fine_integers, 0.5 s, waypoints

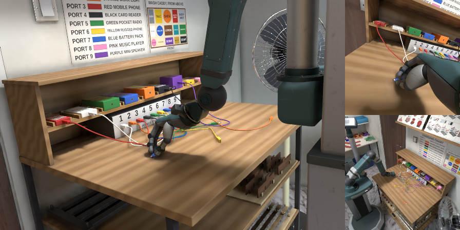R -39 577 800, -38 28 -88, 36 92 14, 7, tips 14 37 123, 23 59 124, 6 59 124. Base. Camera -647 7 1117, 75 61 -25, 61 -79 -8
-3935,57726,80014,-4472,-26440,-3062,668,1429,3746,12278,2346,5883,12405,595,5945,12401,0,0,0

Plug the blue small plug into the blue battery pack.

-5817,58842,79554,-5524,-21158,-6225,425,1428,3896,12278,2344,5890,12404,590,5813,12392,0,1,4
